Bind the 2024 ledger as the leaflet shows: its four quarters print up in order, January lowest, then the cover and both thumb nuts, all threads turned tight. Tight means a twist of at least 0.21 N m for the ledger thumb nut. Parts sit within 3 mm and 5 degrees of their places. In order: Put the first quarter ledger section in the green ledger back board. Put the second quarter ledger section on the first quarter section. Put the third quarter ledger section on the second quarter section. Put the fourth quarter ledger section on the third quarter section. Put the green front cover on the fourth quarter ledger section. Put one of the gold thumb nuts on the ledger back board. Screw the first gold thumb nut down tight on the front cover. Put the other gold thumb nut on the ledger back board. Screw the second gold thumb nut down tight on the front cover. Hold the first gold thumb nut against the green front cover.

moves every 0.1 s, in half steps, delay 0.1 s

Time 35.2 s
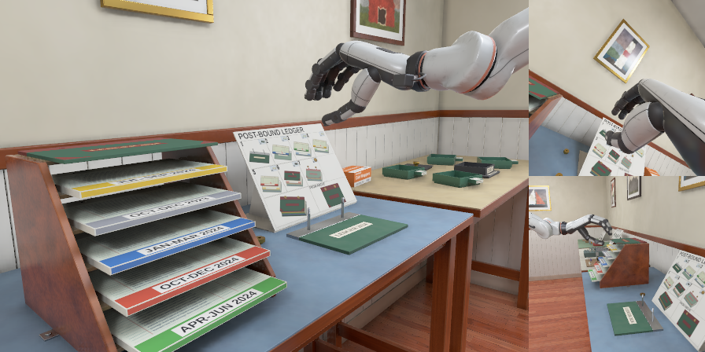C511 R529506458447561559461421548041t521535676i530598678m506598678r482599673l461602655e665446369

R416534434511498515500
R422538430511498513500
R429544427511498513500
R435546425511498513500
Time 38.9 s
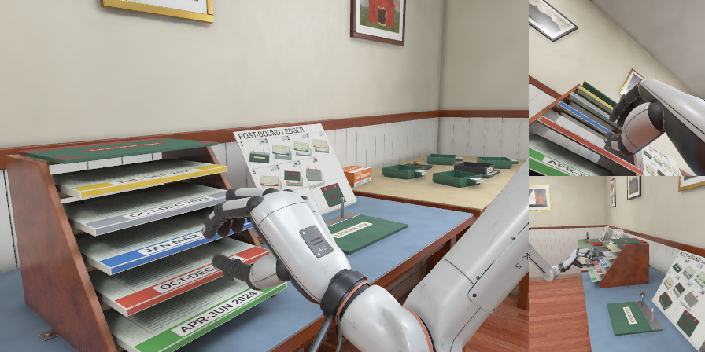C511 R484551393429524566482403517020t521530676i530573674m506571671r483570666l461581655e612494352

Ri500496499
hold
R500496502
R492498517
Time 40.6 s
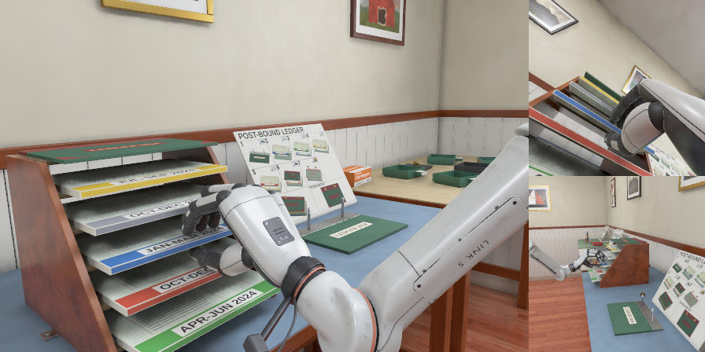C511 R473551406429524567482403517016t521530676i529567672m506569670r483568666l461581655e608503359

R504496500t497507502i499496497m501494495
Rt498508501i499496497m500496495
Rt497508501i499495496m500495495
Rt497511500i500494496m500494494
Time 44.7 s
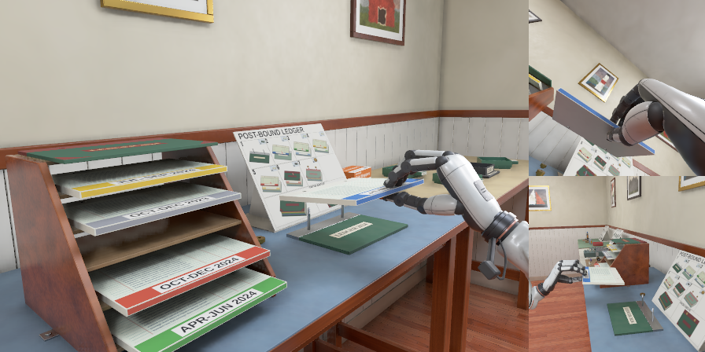C511 R566545457429510570492400506005t517538680i529564669m507564663r483568666l461581655e639472398

R543532593504502504500
R541530592504502504500
R537530594504504504500
R526530589504504504500
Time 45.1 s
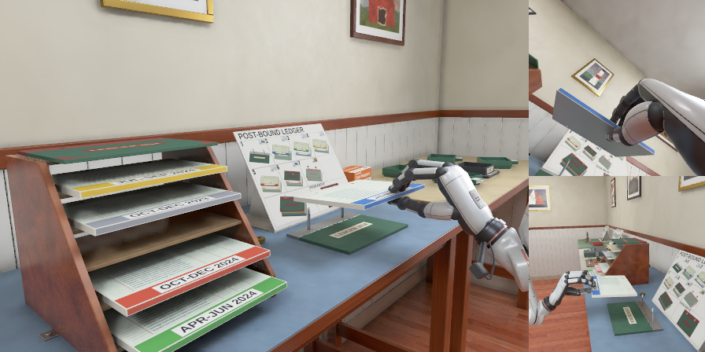C511 R575553478429506571494400503005t517538680i529564669m507564663r483568666l461581655e644483414

R504528583
R485522573502502502500
R475514554
R475508534
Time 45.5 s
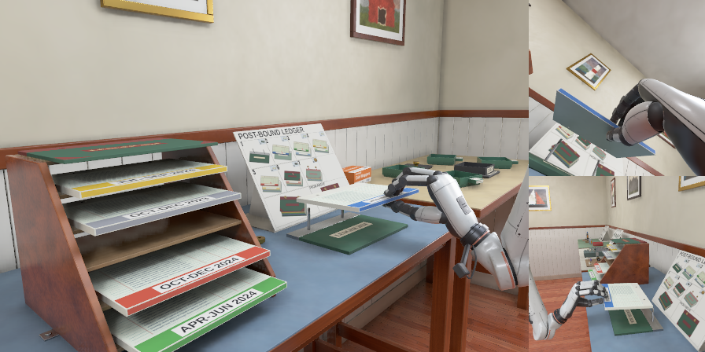C511 R576559497430503571496400501005t518538680i529564669m507564663r483568666l461581655e647494423

R485502515
hold
hold
hold
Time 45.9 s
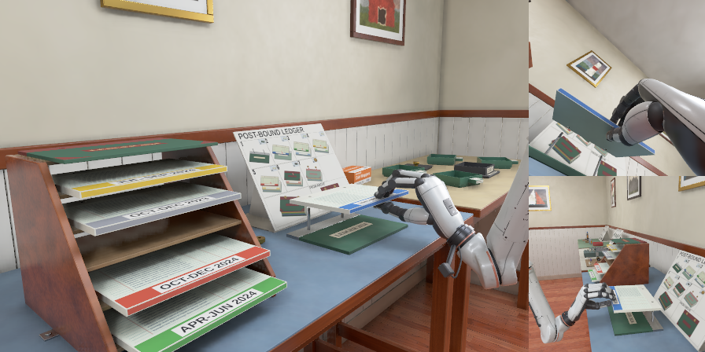C511 R573561502430503572496400501005t517538680i529565669m507564663r483568666l461581655e646498425

R498496498
R500496498502500502500
R498500500
R496512502502498500500
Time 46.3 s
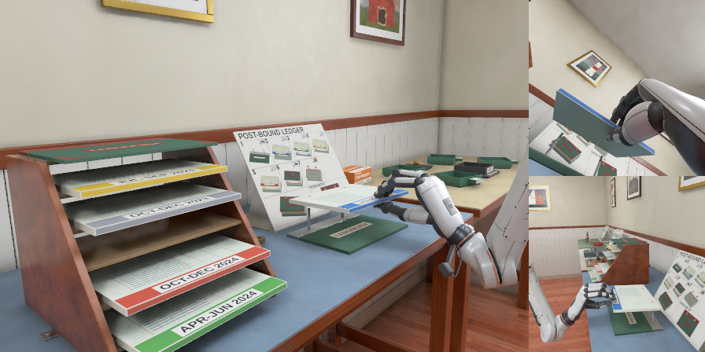C511 R573561501431503572496400501005t518539680i529564669m507564663r483568666l461581655e646498424

R494516503
R498514502500498500500
R500510500
R500506500500500500500
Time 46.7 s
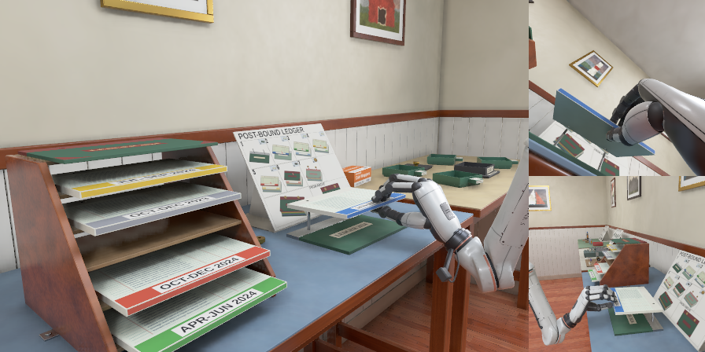C511 R572565502430504571495400501005t518539680i529565669m507564663r483568666l461581655e646501425

R500504500500500500500
R500506498500500500500
R502504498500500500500
hold
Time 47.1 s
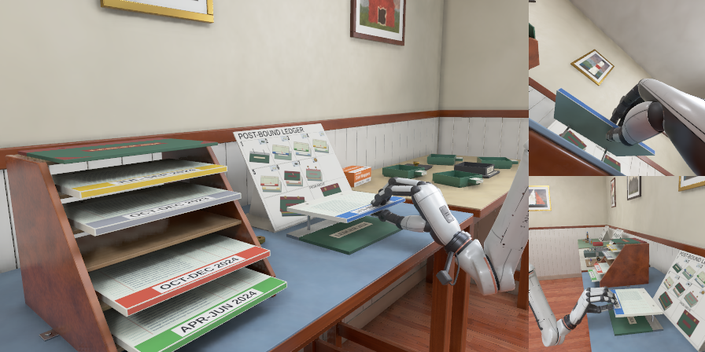C511 R571567502430505571494400502004t518539680i529564669m507564663r483568666l461581655e645502426

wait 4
R500498498
hold
hold
hold
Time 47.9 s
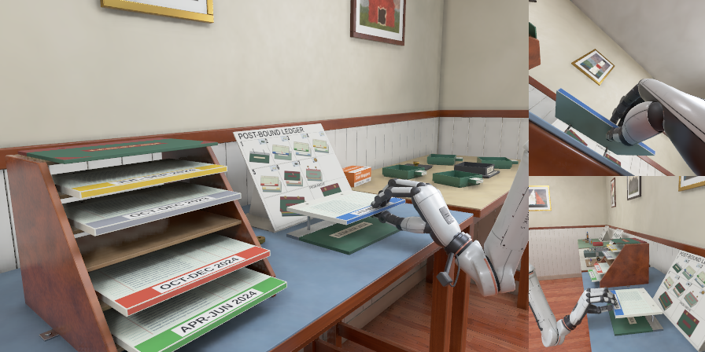C511 R571567502430506571494400502004t518539680i529564669m507564662r483568666l461581655e645502426

R504498500
R506498501
R506498499500498502500
R506498499
R506496499
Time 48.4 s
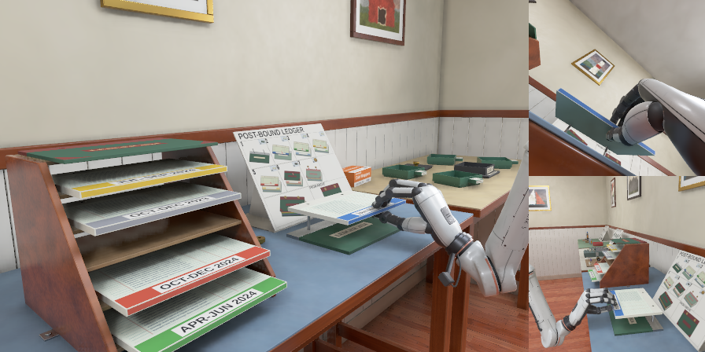C511 R572568502429506570494400502004t518539680i529564669m507564662r483568666l461581655e646502426

R506496499502498500500
hold
hold
hold
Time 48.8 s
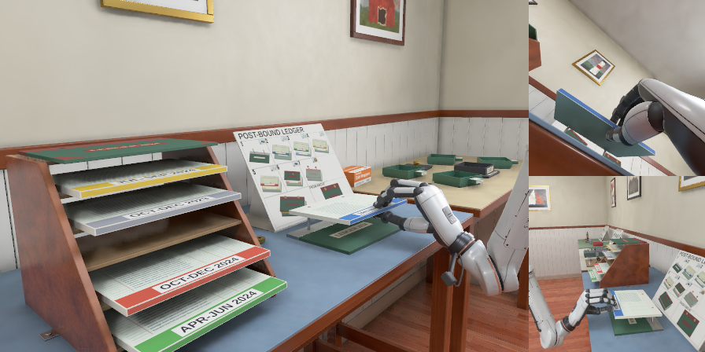C511 R573568502428506570493400502005t518539680i529564669m507564663r483568666l461581655e647502427

R500502498500500502500
R500508498
R500512500
R500514500
R502516498
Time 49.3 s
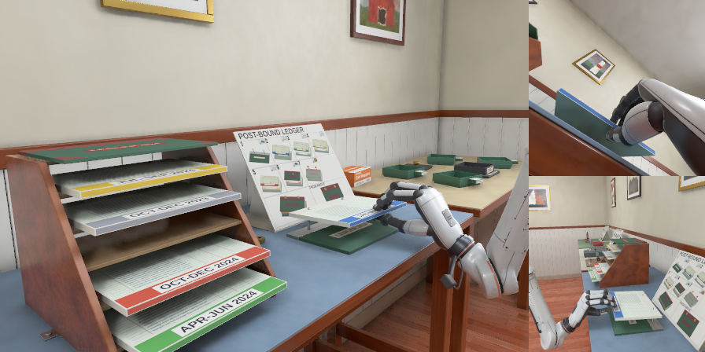C511 R572570502428506570493400502004t518539680i529564669m507564663r483568666l461581655e646505427

R502518498
R502514500498502500500
R500508500496502498500
R500500500494500495500
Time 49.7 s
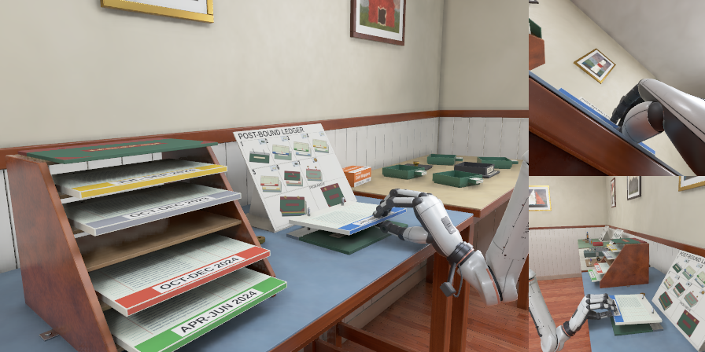C511 R573574502429507570493400503005t518538680i529564669m507564663r483568666l461581655e646507428

R500496502495500493500
hold
hold
hold
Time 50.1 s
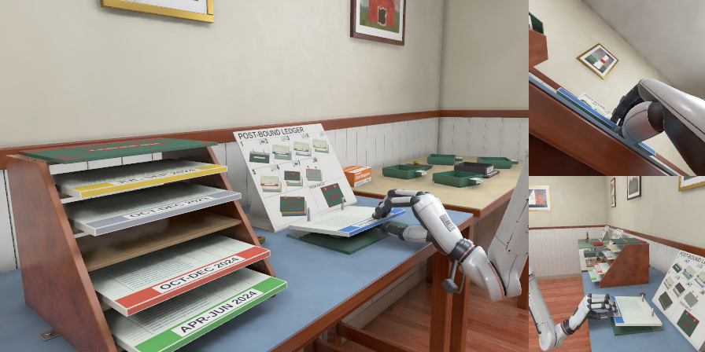C511 R572575503429513570489401507005t518538680i529564669m507564663r483568666l461581655e646504427

hold
R500496500494500497500t502509498i500496498m501495496
R498494502489502493500t500501500i500499500m500499500
R498490502485502489500t500499500i500501500m500501500r500501500l500501500
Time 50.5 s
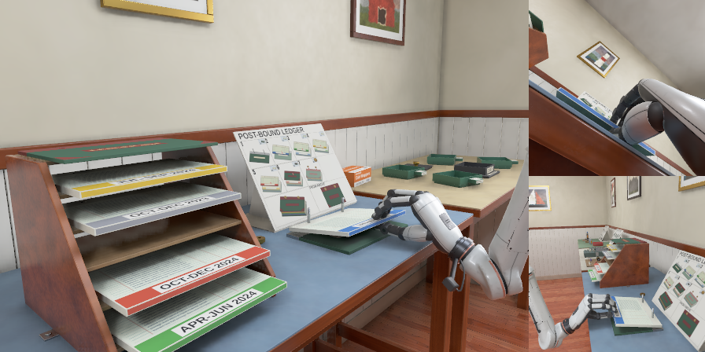C511 R572575503430518569486402512006t518536680i529564669m506564662r483568666l461581655e647500426

R496490504483504486500i500503501m500502501r500502500l500502500
R498490504483504486500t500500499m500504501r500503500l500503500
R502492498487502489500t500499499i500504500r500504500l500504500
R513494487493502493500t502497497i500516504m499516507r499514504l500510500
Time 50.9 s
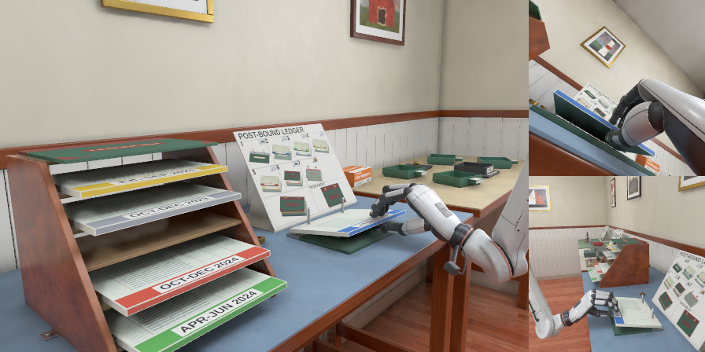C511 R571574504434531568478405522012t517533680i529567670m506566663r483570666l461583655e648492423

R522496476t503497497i501525507m499525511r499519505l500511500
R527498472t504498496i501527507m500523510r500517505l501512500
R529496473t503502497m500518507r500515503l500511500
R533490469t503505497r500510502l500507500
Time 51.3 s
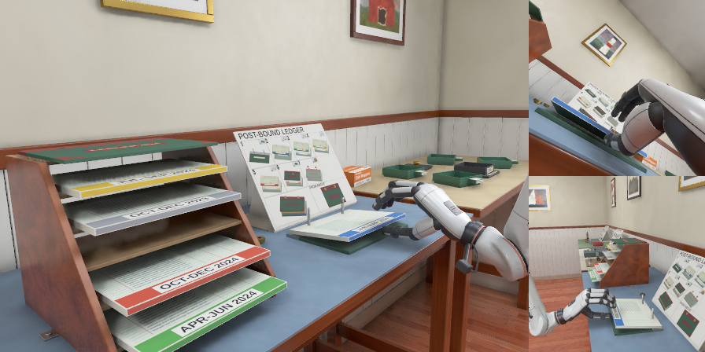C511 R576574499435534568476406525043t521529676i530594677m506591674r483590671l461596655e649487421

R538484461t501504500i500501501m500504503
R540476458t499503501m500501501r500503501
R542470458t499502502i500500501
R536472463
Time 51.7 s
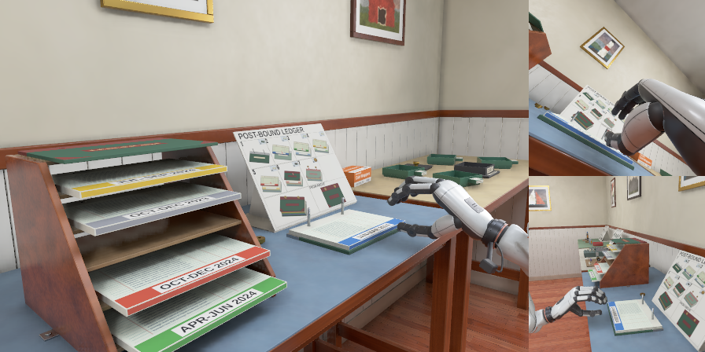C511 R584570490435534568476406525043t522534676i530597678m506598678r482598673l461601655e652482419

R527480474
R515490487
hold
hold
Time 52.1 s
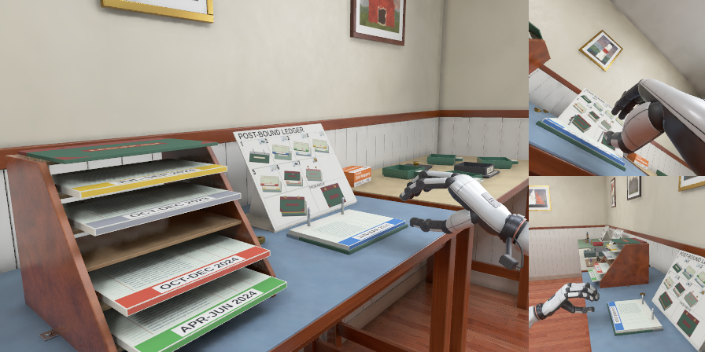C511 R589567486435534568476406525042t522535677i530598678m506598678r482599673l461601655e655476416

R488500483
R473500465
R455502445502498502500
R444502432
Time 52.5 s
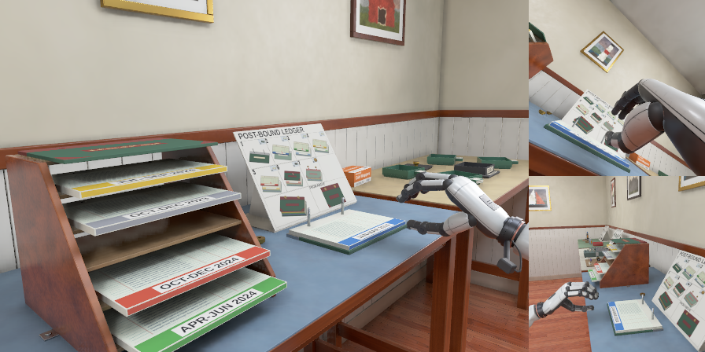C511 R584567481435534568477406525042t522535677i530598678m506598678r482599673l461601655e653476414

R437504424502498502500
R432504417
R430506415502498502500
R430506415
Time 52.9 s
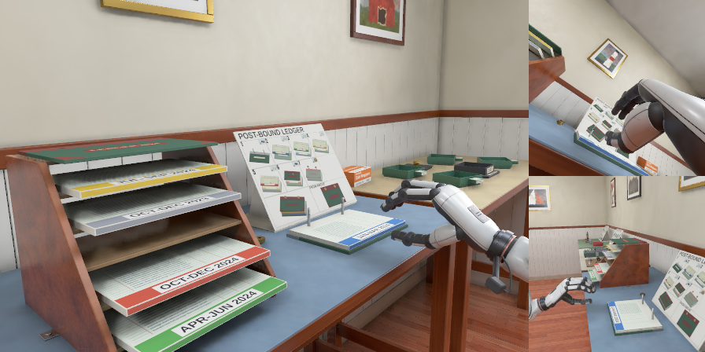C511 R570568464433532567478405523042t522535677i530598678m506598678r482599673l461601655e641478405

R430506415502496502500
R432504417
R432504415502498502500
R432504415504498502500
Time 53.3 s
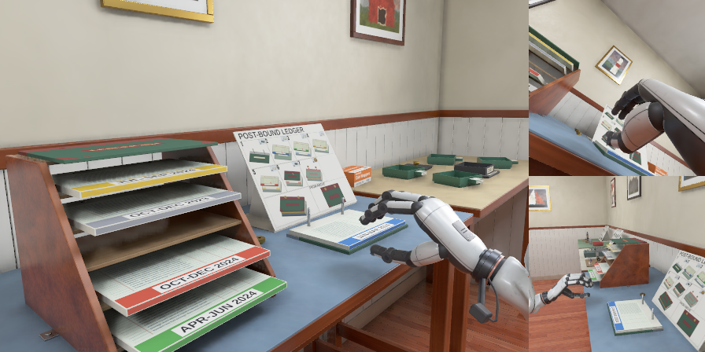C511 R554570446432531567479405522042t522535677i530598678m506598678r482599673l461601655e629480392

R432504417
R432504415502496500500
R432502415
R434502417502496502500
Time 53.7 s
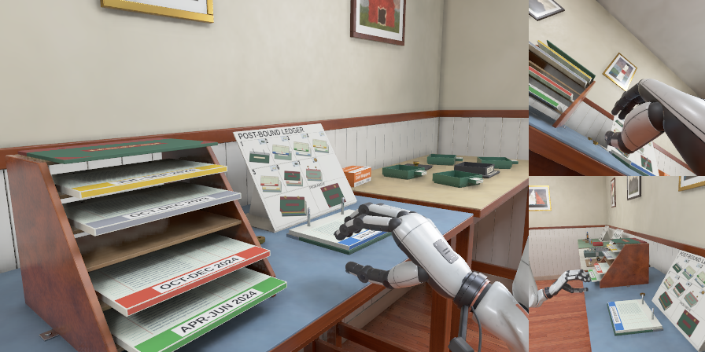C511 R539571428431529566479404520042t522535677i530598678m506598678r482599673l461601655e620484378

R434504415
R434504417
R434502417500498502500
R434502417502496502500
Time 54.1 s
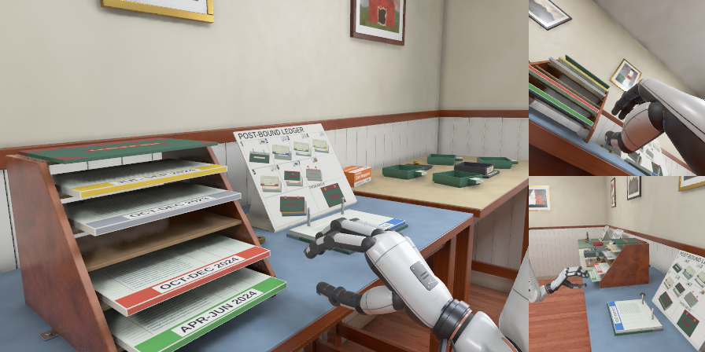C511 R523572410430527566480404518042t522535677i530598678m506598678r482599673l461601655e614489364

R434504417502496502500
R434504417
R439502422502496500500
R448500433
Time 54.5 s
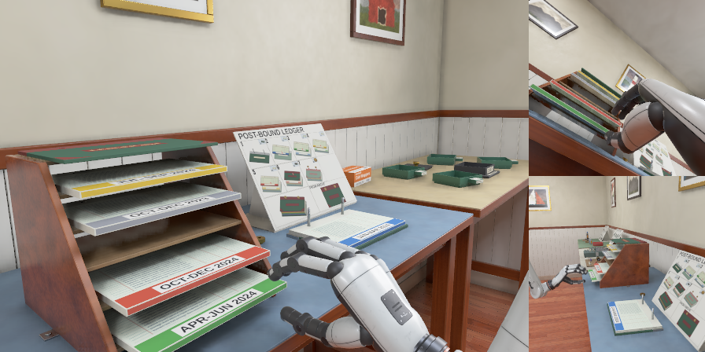C511 R507573392429525566482403517042t522535677i530598678m506598678r482599673l461601655e610497352

R461500448500496502500
R471500463
R488498483
hold
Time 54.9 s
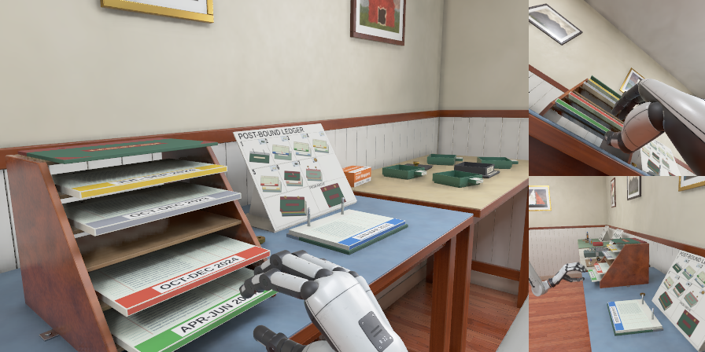C511 R499574381428524565482403516042t522535677i530598678m506598678r482599673l461601655e609503345

R502496502
hold
Rt500496500i500493500m500494501r500493500l500491500
Ri501492500m500492499r498489498l498493501
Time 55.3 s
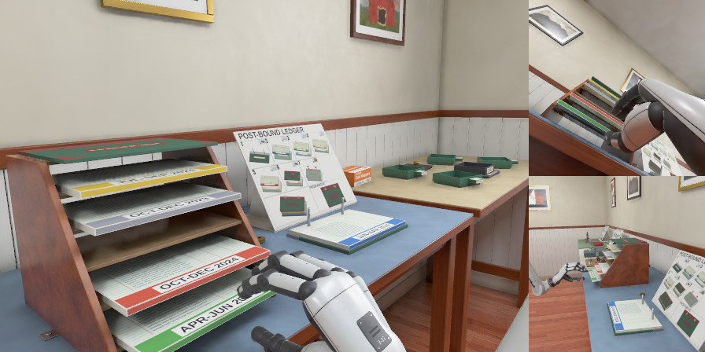C511 R498574382427524564482403516042t522535677i530598678m506598678r482599673l461601655e609503345

Ri501491499m500491498r499489498l499493501
Ri500490498m500490497r500489497l499493500
Ri500490498m500491498r501491498l500492500
Ri499491498m500491498r501491498l500492500
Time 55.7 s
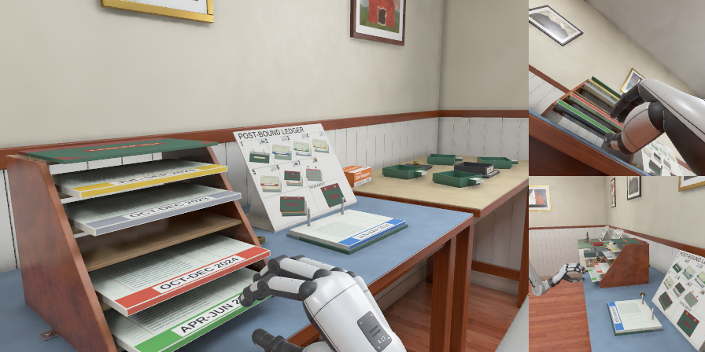C511 R499574382427524564482403516033t521531677i531585677m506586676r482584670l459590656e609503345

Ri499491498m500491498r501491497l501493499
Ri499491497m501491497r501491497l502494499
Ri499491497m501491497r501491497
Ri500492497m501493497r501494498
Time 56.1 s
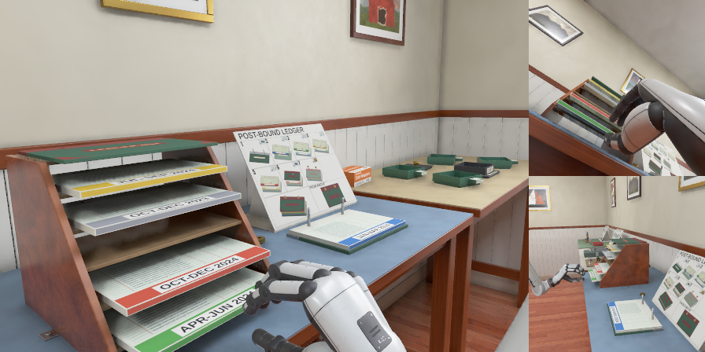C511 R499574382427524564482403516022t522531677i529573674m506574673r483573667l461582655e609503345

hold
Rm500498499
hold
R500498502
R489498513
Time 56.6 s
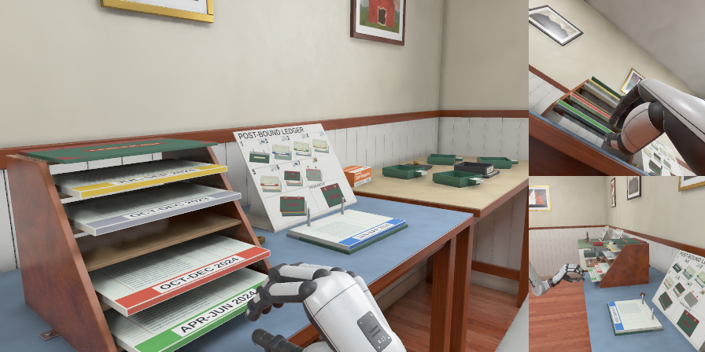C511 R499574382427524564482403516016t522531677i530567672m507569670r484568665l461581655e609503345

R475498526t500499500
R471498531
R471496529
R473496526
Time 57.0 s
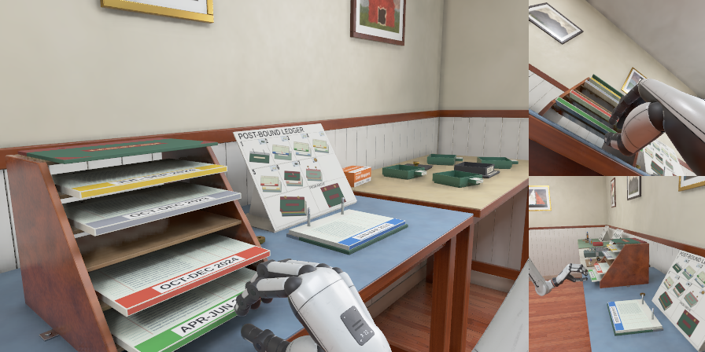C511 R494574386428524565482403516016t522530677i530567672m507568670r484568665l461581655e608506348

R476496524
R480498522
R482500518
R491498511
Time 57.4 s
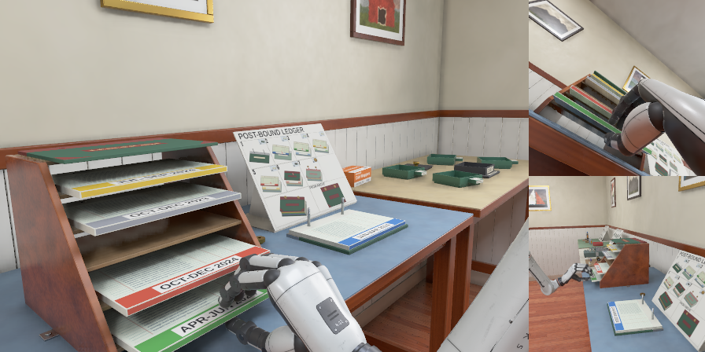C511 R487574392428524565482403516017t522530677i530567672m507568670r484568665l461581655e606510352

hold
hold
hold
hold
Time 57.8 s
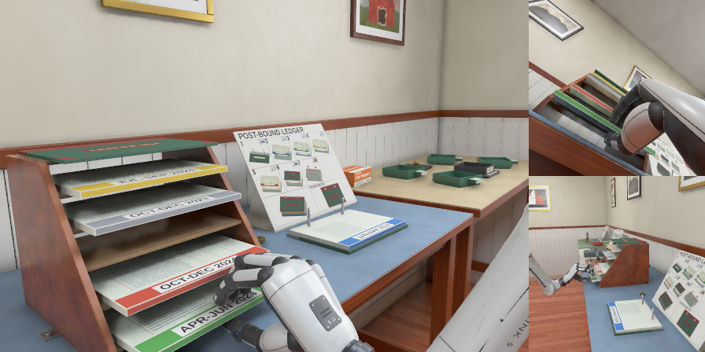C511 R486574393427524564482403516017t522530677i530567672m507568670r484568665l461581655e606510353

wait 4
Rt496507502i499495496m500493494
hold
Rt498509502i500495497
Rt502515499i500495496m501496495
Rt502517499i500493496m501495495
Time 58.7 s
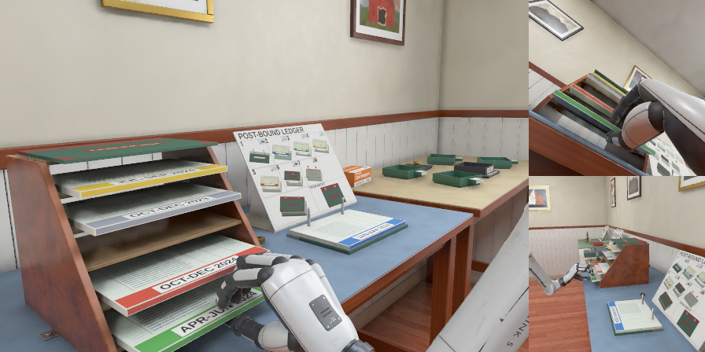C511 R486574393427524564482403516007t518535679i529563669m506563665r484568665l461581655e606510353

Rt502520497i499493495m501493494
Rt503523495m501490492
Rt503529493
Rt503529492
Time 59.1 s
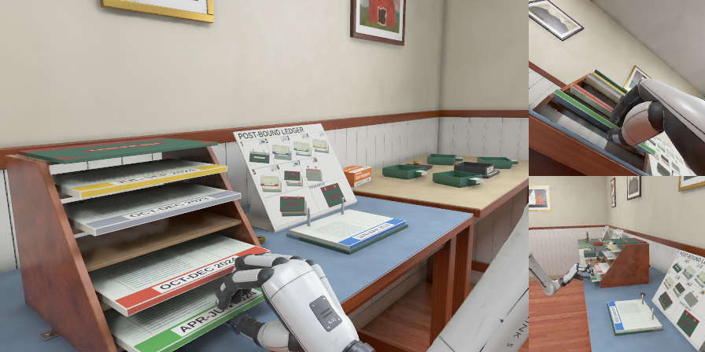C511 R486574393427524564482403516004t519538680i529563668m507564664r484568665l461581655e606510353

R502496500t502530492
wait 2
R515496485500500502500
R531496469502502504500
R543498452504504504500
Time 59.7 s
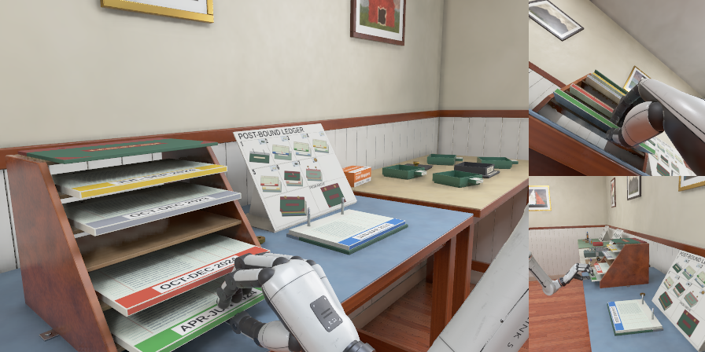C511 R487574392427524565482403516003t519539679i529563668m507564664r484568665l461581655e606510352

R551498445505504507500
R560498437507504509500
R567498434507504509500
R571498430507502509500
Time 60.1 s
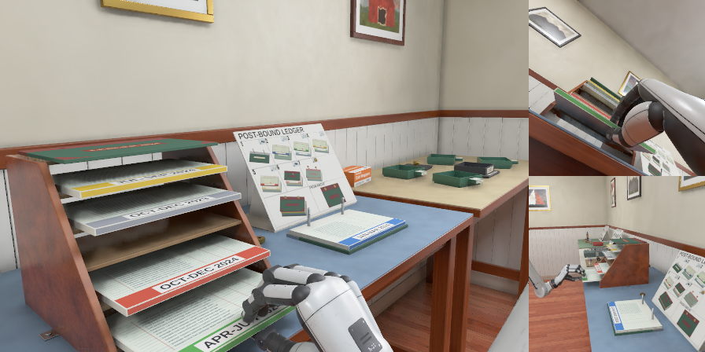C511 R500574379428517567487402512003t519540679i529564668m507564664r484568665l461581655e608508342

R575496431509502509500
R579494431509502509500
R578488439507502509500
R572472487
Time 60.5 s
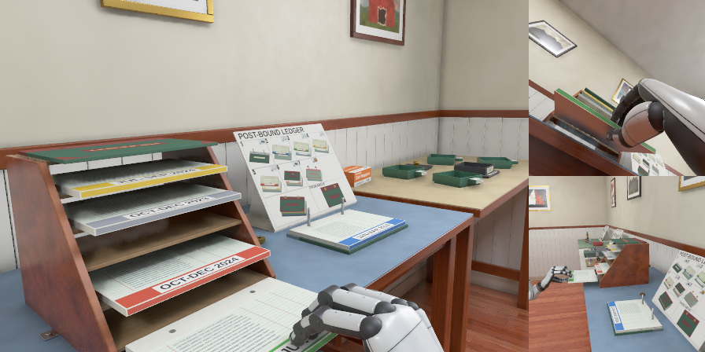C511 R514574366427511568491401507004t518539679i529564669m507564665r484568665l461581655e610506335

R562454540
R555446578
R548446587500502502500
R544448589
